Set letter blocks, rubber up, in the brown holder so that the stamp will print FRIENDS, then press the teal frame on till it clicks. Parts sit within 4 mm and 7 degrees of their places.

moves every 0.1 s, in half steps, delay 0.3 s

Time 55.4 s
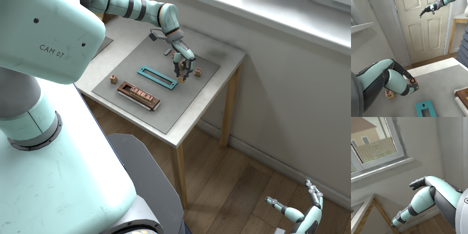C556 R553667306472542586594494533081t513490603i518589604m503590605e509642196 L490690417482587454405497532005t513474604i513449605m505463558e422617426

L409498500494416506500
L409500500494418506500
L414500500494426506500m500500498
L419498499495438504500
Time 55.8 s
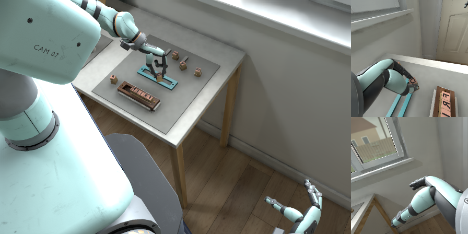C556 R553667306472542586594494533081t513490603i518589604m503590605e509642196 L470689418510585449405492469005t513474604i513449605m505463556e394604423

L431498499496454502500
L443498502499468502500
L467498501500482500500
hold
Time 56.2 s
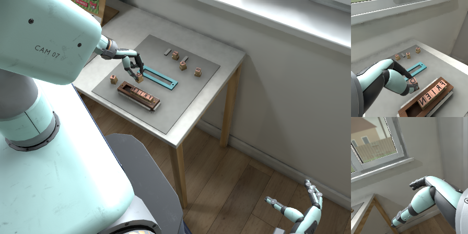C556 R553667306472542586594494533081t513490603i518589604m503590605e509642196 L453689418532584456434486426005t513474604i513449605m505463554e377595416

hold
L500498500
hold
L496500495500500500500
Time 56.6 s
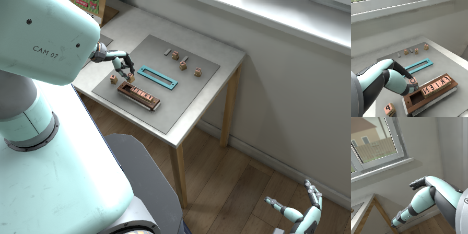C556 R553667306472542586594494533081t513490603i518589604m503590605e509642196 L447689419536584460443486419005t513474604i513449605m505463553e371594411

L490506482496498502500
L486512476496496502500
L491516481
L495520488
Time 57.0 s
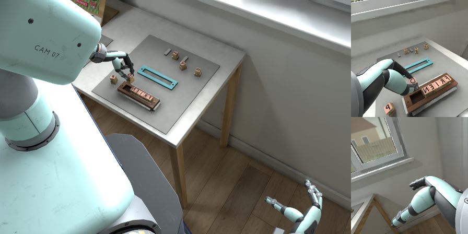C556 R553667306472542586594494533081t513490603i518589604m503590605e509642196 L446690418536584459443485419005t513474604i513449605m505463553e370594411

L499518495
L504512498
L509506501
L509502501504500498500
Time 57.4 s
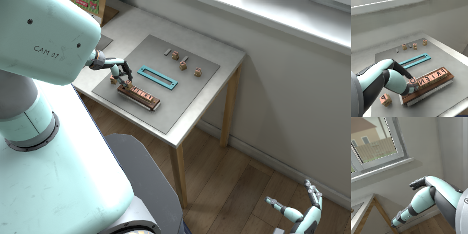C556 R553667306472542586594494533081t513490603i518589604m503590605e509642196 L445694415536584459444484419005t513474604i513449605m505463553e369598410

L503502495514500492500
L496504491521500487500
L493508491519498488500
L494510494512498491500
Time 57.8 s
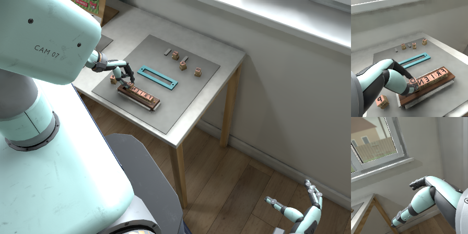C556 R553667306472542586594494533081t513490603i518589604m503590605e509642196 L446696415537584461444487418005t513474604i513449605m505463553e369601410

L498510496
L499506497
hold
hold
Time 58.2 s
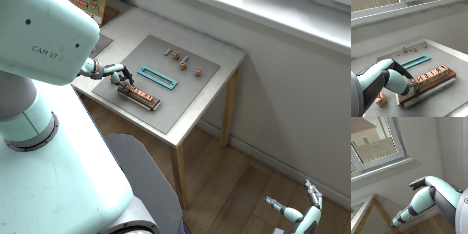C556 R552667306472542586594494533081t513490603i518589604m503590605e509642196 L445698414544585471444500417005t513474604i513449605m505463553e361610401

Lt500493498i501507498m500499499
Lt500497499i500503499
L500498500t500501500i500499500m500501500
Lt500501500m500501501
Lt500502500i500498500
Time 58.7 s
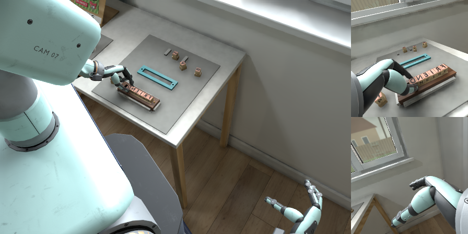C556 R553667306472542586594494533081t513490603i518589604m503590605e509642196 L445699413544585471444501417005t513474604i513449605m505463553e361612400

Lt500502500i500498500
Lt500505500i500495500
Lt500505500i500493500m500500504
Lm500500503
Lm500500505
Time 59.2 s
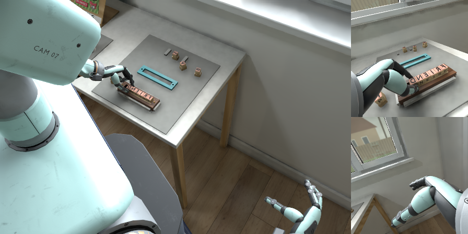C556 R553667306472542586594494533081t513490603i518589604m503590605e509642196 L445699414544585471444500417009t513477604i513447605m505463554e361612400

Lm500500505
Lm500500505
L500496500
L500480500501498498500
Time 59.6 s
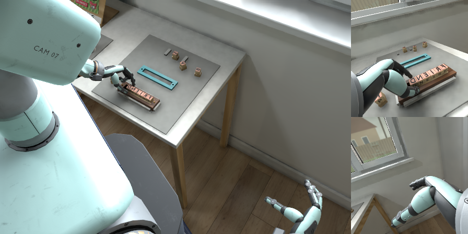C556 R553667306472542586594494533081t513490603i518589604m503590605e509642196 L445699414544585471444500417016t513481604i513440605m505463558e361612400

L503462502499492497500m500500501
L519462516498476496500
L536470533497458494500e505516503
L546482541497442489500e505556491
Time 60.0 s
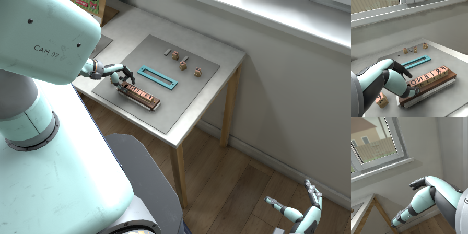C556 R553667306472542586594494533081t513490603i518589604m503590605e509642196 L446696414545584471445501416017t513481604i513440605m505463562e360611400

L550492541498432487500e507602469
L548498540498428487500e516640442
L548498537499426486500e537666417
L549498536504426486500e571678398
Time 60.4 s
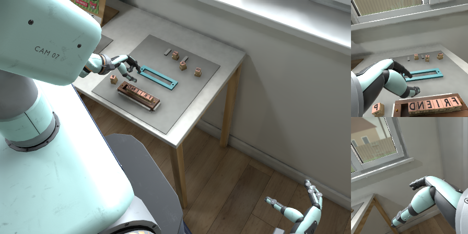C556 R553667306472542586594494533081t513490603i518589604m503590605e509642196 L454691422558581488478501403017t513481604i513440605m505464562e362614401

L550498537505424487500e612672385
L552498538507424488500e652648383
L554502539509424489500e680614395
L555506537508430491500
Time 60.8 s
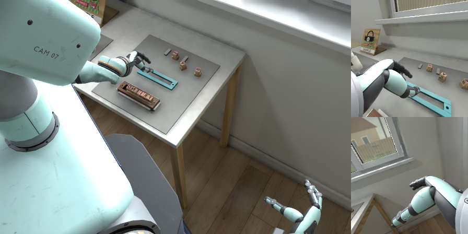C556 R552667306472542586594494533081t513490603i518589604m503590605e509643196 L465691432564574522532500405017t513481604i513440605m505464562e370647385

L553508536509438493500
L543514530508452495500
L528520519506468497500
L514514508505482499500
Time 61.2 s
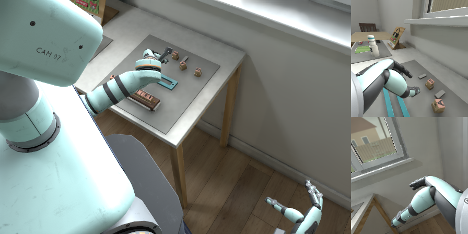C556 R553667306472542586594494533081t513490603i518589604m503590605e509643196 L476692441549568555575499434017t513481604i513440605m505464562e405671365

L503504502
hold
hold
hold
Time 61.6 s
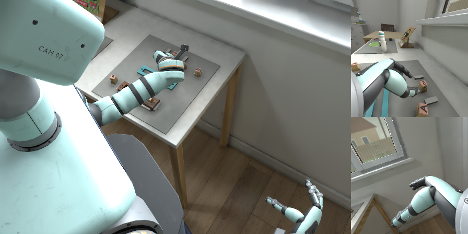C556 R553667306472542586594494533081t513490603i518589604m503590605e509643196 L481695445537564567587500451017t513481604i513440605m505464562e424672364

hold
hold
L497498501
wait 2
L504506514
L512516528500502500500
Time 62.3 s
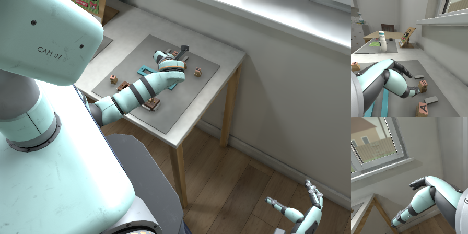C556 R553667306472542586594494533081t513490603i518589604m503590605e509642196 L481696445537564567587500451017t513481604i513440605m505464562e424672364

L514520531
L512516530
L508512521
L505506512
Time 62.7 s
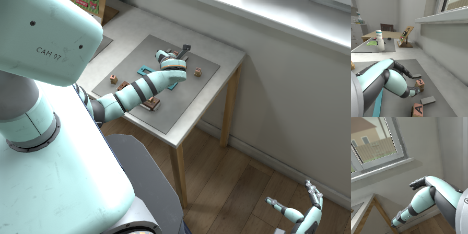C556 R553667306472542586594494533081t513490603i518589604m503590605e509643196 L483698449537564567587501451017t513481604i513440605m505464562e426672366

hold
hold
hold
hold
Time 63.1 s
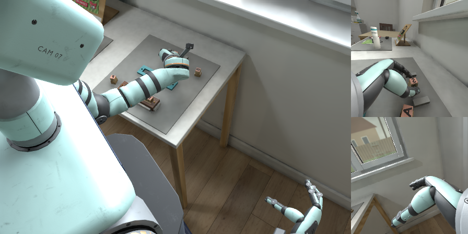C556 R553667306472542586594494533081t513490603i518589604m503590605e509643196 L485701453537564567587501451017t513481604i513440605m505464562e429670371

Lt500494500i500505500
L500498500t500489500i500511500
Lt500497500i500503500e496498507
Lt501493498i501507498m500500498
Lt500500499i500502500m500500501
Lt500495499i500506499m500500499
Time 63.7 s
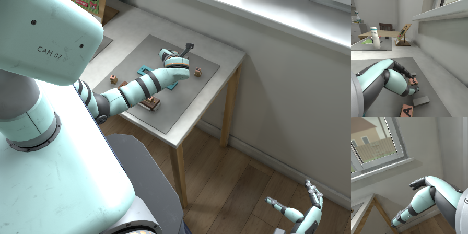C556 R553667306472542586594494533081t513490603i518589604m503590605e509642196 L485701453538564567587500451008t513475605i513446606m505464562e429670371

Lt500493498i501509498m500500498
hold
L498486499m500500497
L498464499i501507498m500500497
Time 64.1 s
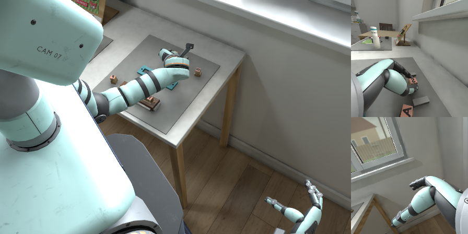C556 R553667306472542586594494533081t513490603i518589604m503590605e509642196 L485701453538564567587500451006t513474604i513448605m505464562e428670372

L485450494498512499500
L463448480499530497500m500500497
L445460468499550495500
L433478460499566495500e330482493
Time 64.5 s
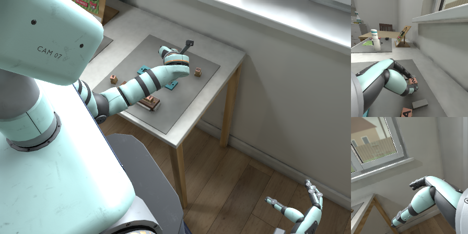C556 R553667306472542586594494533081t513490603i518589604m503590605e509642196 L485696453539564566586500450005t513474604i513449605m505463558e428670371

L429490458497574494500m500500498e311450514
L433496460496578495500e310412544
L439500462495580497500e327376565
L441498463493580496500t501493499m500499498e359350577
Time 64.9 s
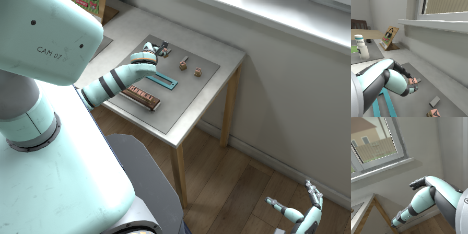C556 R553667306472542586594494533081t513490603i518589604m503590605e509642196 L474690445563564545560497420005t513473604i513449605m505463556e402670369

L439498462491578495500e399336582
L439498462492578498500
L439496462491574499500
L439498462493566500500
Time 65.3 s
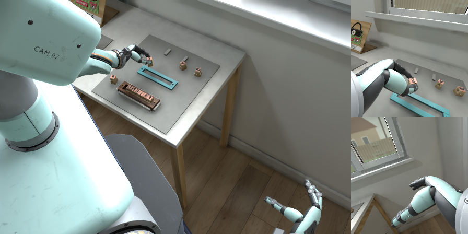C556 R553667306472542586594494533081t513490603i518589604m503590605e509642196 L461690436578563500505493400005t513474604i513449605m505463554e366646381

L446498466495554501500
L457496470496538500500
L471496478496524500500
hold
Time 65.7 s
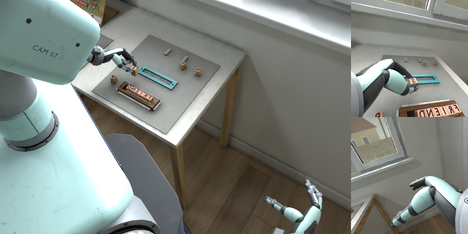C556 R553667306472542586594494533081t513490603i518589604m503590605e509642196 L448690426567562459456489411005t513474604i513449605m505462553e358617396

L495498497
L498498499
hold
hold
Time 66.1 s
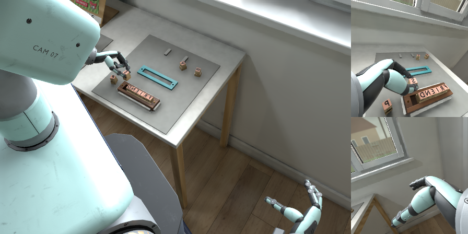C556 R553667306472542586594494533081t513490603i518589604m503590605e509642196 L443689422560561448443487419005t513474604i513449605m505462553e359609400

hold
hold
L501498498
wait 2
L500496500
L499498497
L493504484499498502500
L487510474495496504500
L491514476
L498516483
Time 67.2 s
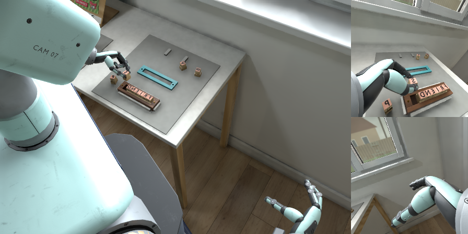C556 R553667306472542586594494533081t513490603i518589604m503590605e509642196 L443690422560561448443486419005t513474604i513449605m505462553e359609400

L503514490
L505510496
L503508499
L500506500
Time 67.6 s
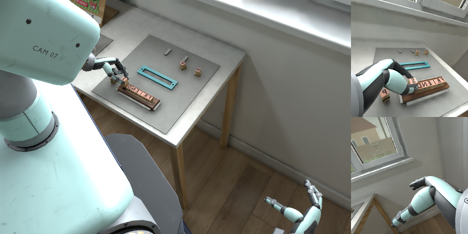C556 R553667306472542586594494533081t513490603i518589604m503590605e509642196 L441693417560561448445484418005t513474604i513449605m505462553e358611397

L502502501
L504500505503500499500
L502502501511500493500
L498506496520500486500
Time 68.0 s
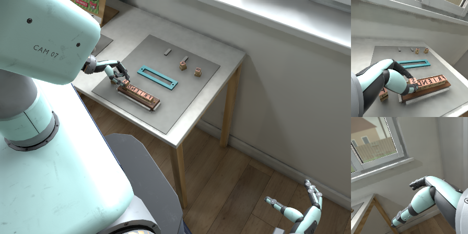C556 R553667306472542586594494533081t513490603i518589604m503590605e509642196 L442696417560561448445484418005t513474604i513449605m505462553e359614397

L492508493519498488500
L495510492515498490500
L498510496
L498506499
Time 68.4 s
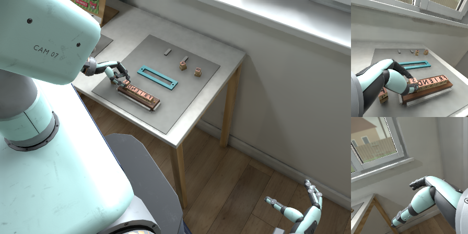C556 R553667306472542586594494533081t513490603i518589604m503590605e509642196 L442697417563561452444493417006t514474604i513449605m505462553e357619392

L500502500
hold
hold
Lt500494498i500505498
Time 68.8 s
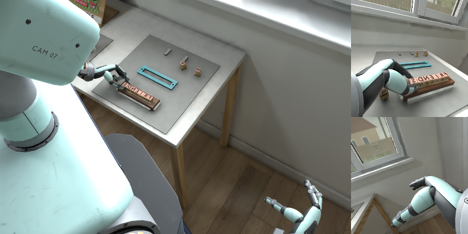C556 R553667306472542586594494533081t513490603i518589604m503590605e509642196 L441699416566561457445501417005t513474604i513449605m505462553e355624387

Lt500498500i500502500
Lt500501500i500499500
Lt500501500i500499500
Lt500502500i500498500
Lt500502500i500497500
Lt500506500i500494500m500500501
Lt500511500i500489500m500500502
L498496499t500515500i500485500m500502506
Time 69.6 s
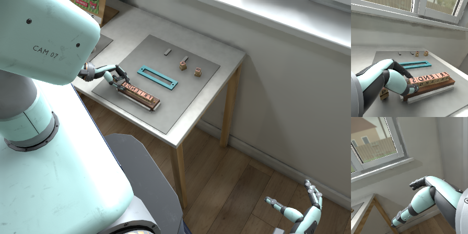C556 R553667306472542586594494533081t513490603i518589604m503590605e509642196 L441700416566561457445501417008t513476605i513447605m505462553e355624387

Li500487500m500501507
Lm500501506
Lm500500504
hold
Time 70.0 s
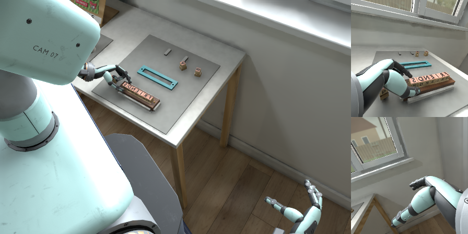C556 R553667306472542586594494533081t513490603i518589604m503590605e509642196 L441699416566561457445501417022t513485605i513437605m505463555e355624387

Lm500500502
L502494501
L509478505502500501500
L518464513504500505500
L541468533510502518500
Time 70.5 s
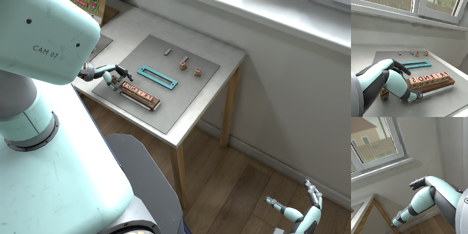C556 R553667306472542586594494533081t513490603i518589604m503590605e509642196 L441699416566561457445501417033t513492605i513429605m505464562e355624387

L566480550518502529500
L579490558520502533500
L578498557522502534500
L554506546517500526500
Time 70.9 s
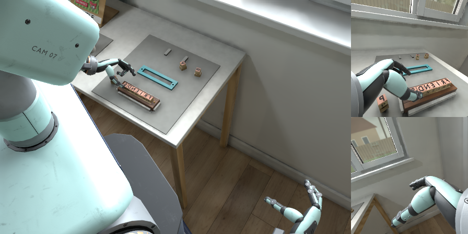C556 R552667306472542586594494533081t513490603i518589604m503590605e509642196 L446694420562567459444501417033t513492605i513429605m505464562e357619393

L533512531511500516500
L515506514507500509500
hold
hold
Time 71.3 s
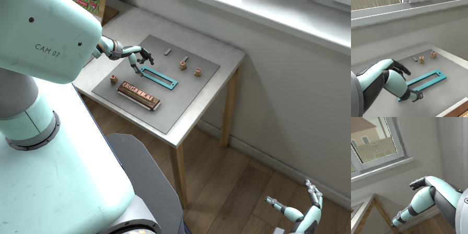C556 R553667306472542586594494533081t513490603i518589604m503590605e509642196 L461695432544584469443500418033t513492605i513429605m505464562e373613411

L498498499
L501500498
L510512492
L518524485
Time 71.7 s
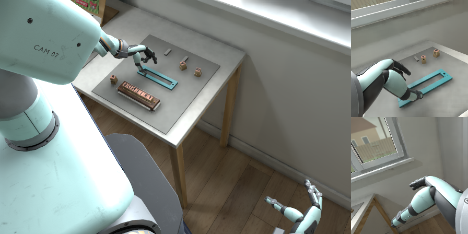C556 R553667306472542586594494533081t513490603i518589604m503590605e509642196 L463697434541587472443500418033t513492605i513429605m505464562e376613413

L521528484
L520526486
L513520489
L508510491e510510503
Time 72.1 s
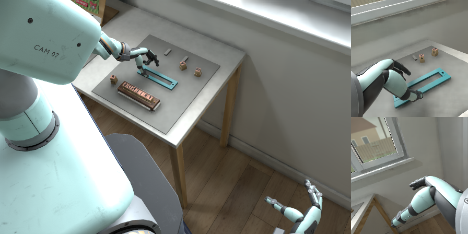C556 R553667306472542586594494533081t513490603i518589604m503590605e509642196 L465700433541587472443500418033t513492605i513429605m505464562e378617413

L503502495e507502504
Lt499500500
hold
hold
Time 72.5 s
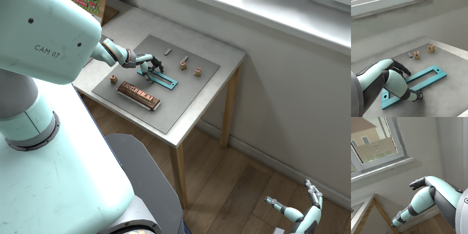C556 R553667306472542586594494533081t513490603i518589604m503590605e509642196 L468705431541587472443500418033t514492605i513429605m505464562e380622413

Lt499498500i500503500
Lt499492500i500508500
L498500499t499499500i500502500
Lt499494500i500505500m500500498
L500502500t499492499i500506499m500500497
hold
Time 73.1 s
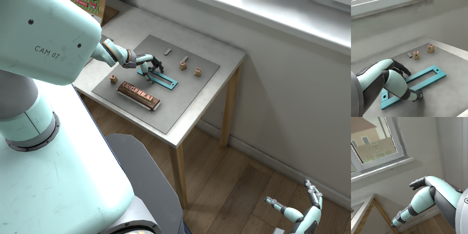C556 R553667306472542586594494533081t513490603i518589604m503590605e509642196 L468705431541587472443500418031t514492605i513431605m505464562e380622413

L498498499t499492499i500506499m500500497
L498480499t499493499i500506499m500500497
L499460497
L490444485494500506500t500496500i500504500m500500497
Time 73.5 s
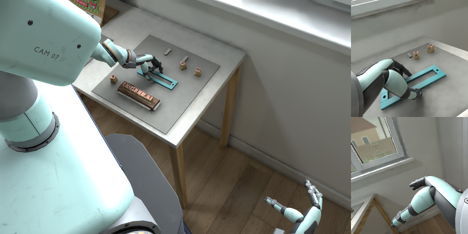C556 R553667306472542586594494533081t513490603i518589604m503590605e509642196 L468705430541587472443500418025t514487604i513436605m505464560e380622413

L479440469488500512500t500495500i500505500
L468456451484502516500t500494500m500499498
L461476440481502517500t501493499i501507499
L466488447486500512500t500492499i501508499m500499499
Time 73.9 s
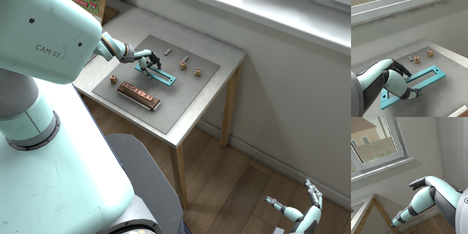C556 R553667306472542586594494533081t513490603i518589604m503590605e509642196 L467696428538587470444496418024t513487604i513436605m506464556e379614415

L474496461490500508500
L484498479t500494499i500507499
Lt500495500i500504500m500500501
hold
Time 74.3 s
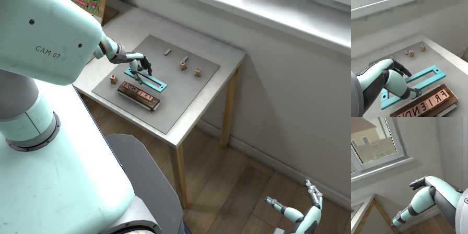C556 R553667306472542586594494533081t513490603i518589604m503590605e509642196 L459692417530587460445482419024t513486605i513436605m505463555e379601417

L498496499499500502500i501505500m500501502
hold
hold
L489498480490500508500
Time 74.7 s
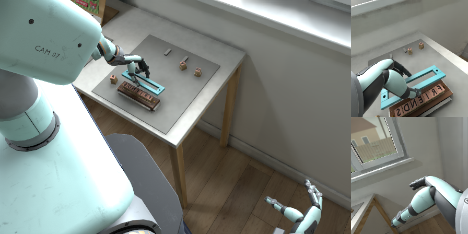C556 R553667306472542586594494533081t513490603i518589604m503590605e509642196 L458692416528587459445480419025t513486605i512435605m505463555e379600417

L480498463484498516500
L483502469488498512500
L489508484
L493510491
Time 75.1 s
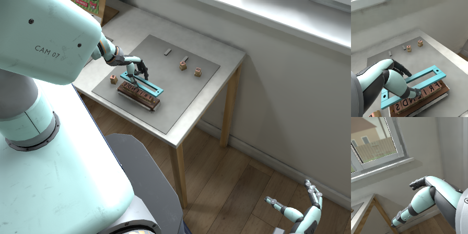C556 R553667306472542586594494533081t513490603i518589604m503590605e509642196 L457692413525586455446473420024t513486605i513436606m505464557e380598417

L495508497
L495502501
L494498503
L495500501498500496500
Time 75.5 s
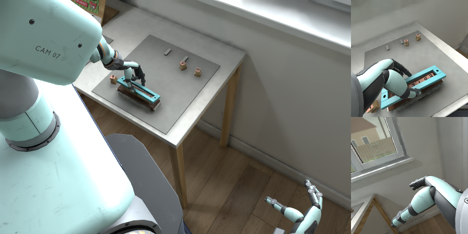C556 R553667306472542586594494533081t513490603i518589604m503590605e509642196 L454694409522585452448469421024t513486605i513436606m505464557e380598418

L496502500495500492500t501495499
L494502494495500492500
L493500491499500495500
L496500491507500492500
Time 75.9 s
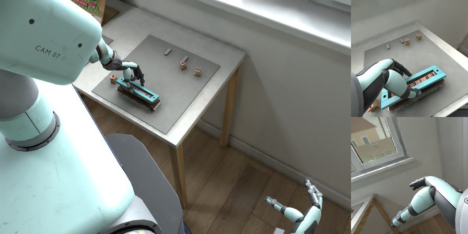C556 R553667306472542586594494533081t513490603i518589604m503590605e509642196 L453695410523584451447469421024t513486605i513436606m505464557e380598417

L496500491516500489500
L496502491524500484500e456542465
L497504494527500481500e448554453
L499506495526498483500
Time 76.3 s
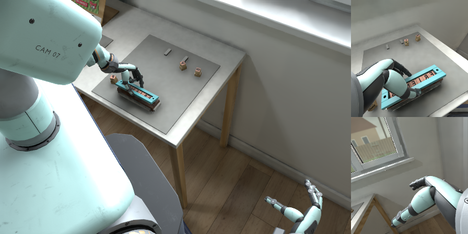C556 R553667306472542586594494533081t513490603i518589604m503590605e509642196 L453696409528583453445473421024t514486605i513435606m505464557e377601415

L499506497521498487500t501494500i501507499
L500506500512500491500m500499499
L500506500t500495500i500505499
L501504498t500495499
